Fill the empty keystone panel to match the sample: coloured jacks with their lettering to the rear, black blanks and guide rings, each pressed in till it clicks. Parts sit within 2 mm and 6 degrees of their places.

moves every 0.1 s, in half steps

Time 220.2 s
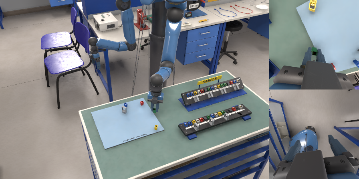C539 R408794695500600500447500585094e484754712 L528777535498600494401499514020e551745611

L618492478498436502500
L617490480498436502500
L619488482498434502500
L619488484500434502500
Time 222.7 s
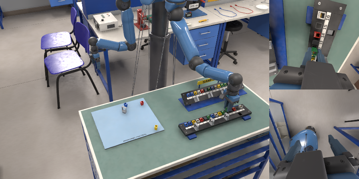C539 R408794695500600500448500585094e484754713 L639774532500600500537500407020e597730598

L498504500
L498508500
L500510500
L500510500
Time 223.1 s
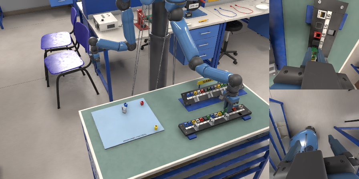C539 R408794695500600500448500585094e484754713 L639776532500600501537500407020e597730598

L500512500
L500512500
L500510500500500502500
L500510500
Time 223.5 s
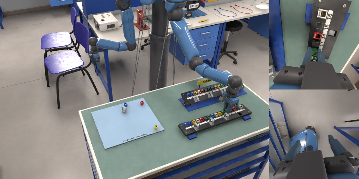C539 R408794695500600500447500585094e484754713 L639778532500600500537501407020e597730598

L500510500
L500510500
L500510500
L500516500
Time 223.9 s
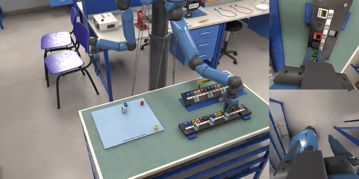C539 R408794696500600500448500585094e484754713 L639779532500600500537500407020e597730598

L500520500
L500524500
L500530500
L503504496500500500500
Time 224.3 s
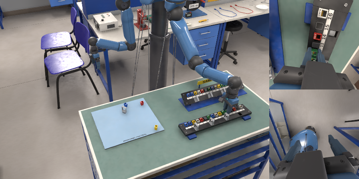C539 R408794696500600500448500585094e484754713 L639780532500600500537500407020e597730598

L500504498
hold
hold
hold
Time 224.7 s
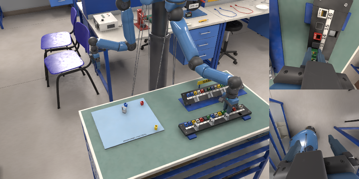C539 R408794695500600500447500585094e484754713 L639780532500600500537500407020e596730599

hold
L500498500
L500494500
hold
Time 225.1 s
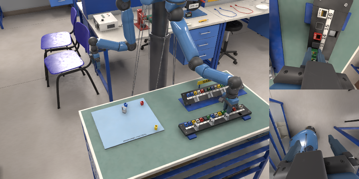C539 R408794695500600500448500585094e484754712 L639780532500600500537500407020e596730599

hold
hold
L500494500500500500512
hold
hold
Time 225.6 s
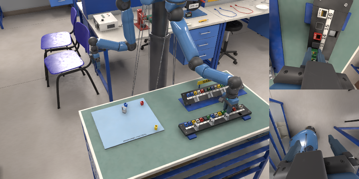C539 R408793695500600500448500585094e484754713 L639780532500600500537500407020e596730599

hold
hold
hold
L500492500
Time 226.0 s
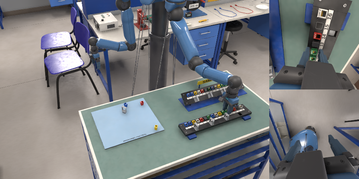C539 R408794695500600500448500585094e484754713 L639779532500600500537500407032e596730599

L500474500
L492458497496502499500
L481450493494510497500
L458456486494522497500
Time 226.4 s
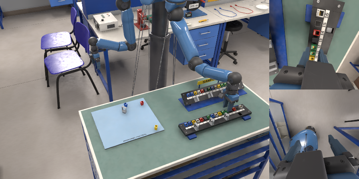C539 R408794695500600500448500585094e484754713 L637771531501600498534497406032e596731598

L429466479493536495500
L403480475493548495500
L384490476493558493500
L376496480495564493500
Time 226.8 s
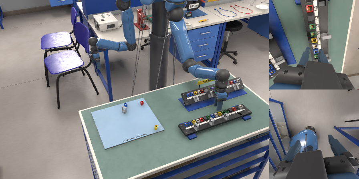C539 R408794695500600500448500585094e484754713 L618765526504599491500491400032e585735600

L370502487497564495500
L371508496499564496500
L372512502499564496500
L371512506500562498500
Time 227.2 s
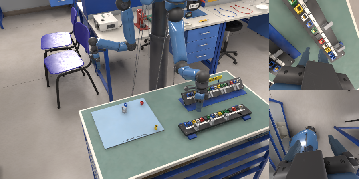C539 R408794695500600500448500585094e484754713 L593766524503599488458490410032e573741603

L370514510500562498500
L372516514501564496500
L373514518501564496500
L372514524503564496500
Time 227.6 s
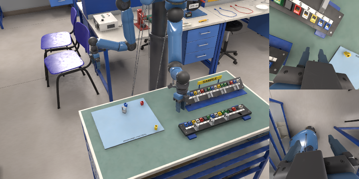C539 R408794695500600500448500585094e484754713 L561770527500599487417493445032e562744608

L373512528503562496500
L375512531501562496500
L376512533500564498500
L376510537502564498500
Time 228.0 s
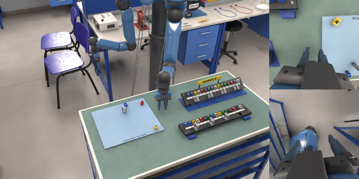C539 R408794695500600500448500585094e484754713 L533773534498599489401497490032e553745612

L377508539503564496500
L379506542503564496500
L379504544503562496500
L380504546503562496500
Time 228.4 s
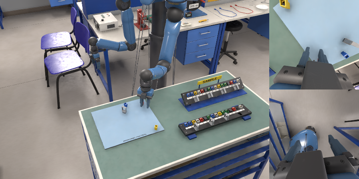C539 R408794695500600500447500585094e484754713 L506774543497600492408500538032e543744614

L380502548505564497500
L392502546505558497500
L414500540505548497500
L438500530505534495500
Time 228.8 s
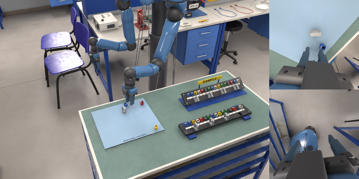C539 R408794695500600500447500585094e484754713 L482775553498600497432501574032e532741614

L462500518507522495500
L480500511505512497500
hold
hold
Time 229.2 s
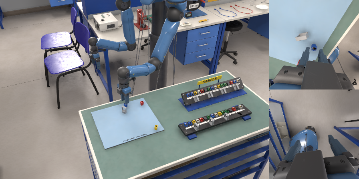C539 R408794695500600500447500585094e484754713 L477775556500600500441500581032e528739613

hold
L502514498
L502528498502498500500
L502530500
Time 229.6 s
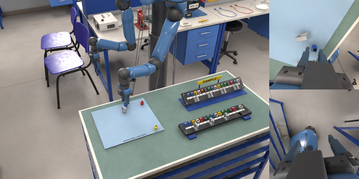C539 R408794695500600500448500585094e484754713 L477778556500600500440500580032e529739613

L502524500
L502516500
L500510500498500502468
hold
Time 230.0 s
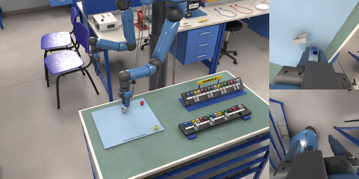C539 R408794695500600500448500585094e484754713 L477782555500600500440500580032e530740614

L500500500500500500500
hold
L500500500
hold
hold
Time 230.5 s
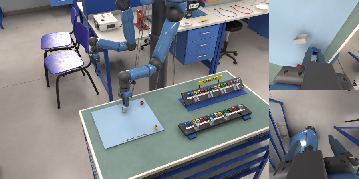C539 R408794695500600500448500585094e484754713 L477783555500600500440500580020e530740614

L500496502
L500494500
L500490500498500502500
L502488498495498503500
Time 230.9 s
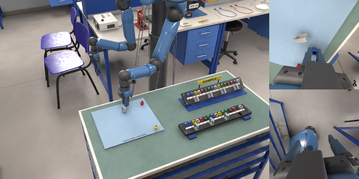C539 R408794695500600500448500585094e484754713 L477781555499600499440500580020e530740614

L513484498493494507500
L529480495490486510500
L556474492488474512500
L586472487485460514500
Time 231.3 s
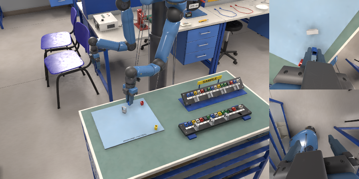C539 R408794695500600500448500585094e484754713 L484777554493599492431501573020e536744618

L608468485485450518500
L620464485485444518500
L627460484487442516500
L629458482487442514500
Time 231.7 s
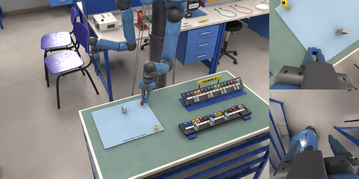C539 R408794695500600500448500585094e484754712 L513768550486596474406496535020e550751627

L629456482488442512500
L631456482488442512500
L633458483490442510500
L633458485492442511500
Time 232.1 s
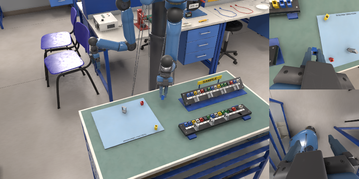C539 R408794695500600500448500585094e484754713 L541758547491592461401487493020e559753632

L633462485494442509500
L635468485497442508500
L635474485497442508500
L635482485499442508500
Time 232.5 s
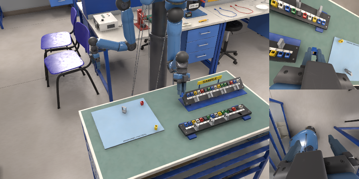C539 R408794695500600500448500585094e484754713 L570752544502590457414479453020e564752630

L634492487501442508500
L634500487500442510500
L634506489500442510500
L634512489500442510500
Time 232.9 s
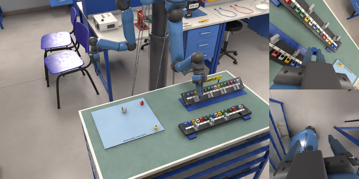C539 R408794695500600500448500585094e484754712 L599752542512591460444473421020e571750624

L634518489502442513500
L634524489505442515500
L632530491509442516500
L631534493511442518500
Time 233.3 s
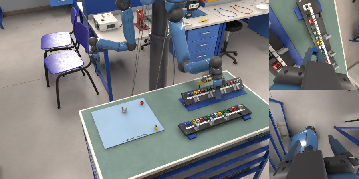C539 R408794695500600500448500585094e484754713 L624757540516594470481473406020e582746616

L629534492513442521500
L625534494517442521500
L606534496519450520500
L582532498519462520500
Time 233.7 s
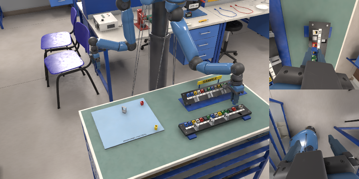C539 R408794695500600500448500585094e484754712 L652766539508599489528487405020e598734606

L553530499518474515500
L530528501514484511500
L514528500509494508500
L502524500505498505500
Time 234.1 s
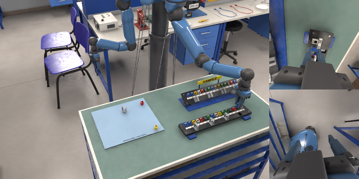C539 R408794695500600500448500585094e484754712 L658772539500600499538499408020e607725600

L498514500
hold
hold
hold
L500502502
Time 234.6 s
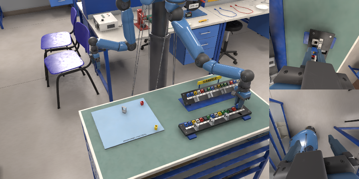C539 R408794695500600500447500585094e484754713 L658774539500600500538500408020e607725600

L500506502
L500510502
L500512500
L500512500
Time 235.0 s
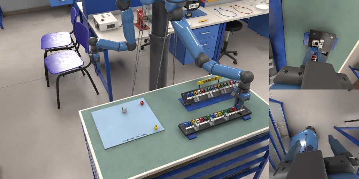C539 R408794695500600500448500585094e484754713 L658776539500600500538500408020e607725600

L500510500
L498510500
L500514500
L500516500
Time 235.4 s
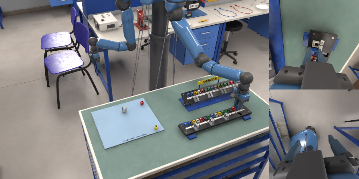C539 R408794695500600500448500585094e484754713 L658778539500600500538500408020e606726600

L500512500
L500508500
L500512500
L500518500
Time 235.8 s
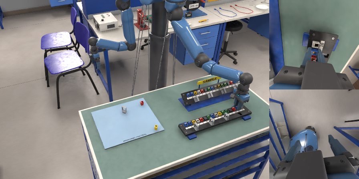C539 R408794696500600500448500585094e484754713 L658779539500600499538499408020e606726600

L500522500
L500528500
L503504496
L502502498
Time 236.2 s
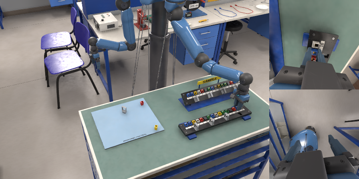C539 R408794696500600500448500585094e484754713 L658779539500600500538500408020e606725600

hold
hold
hold
hold
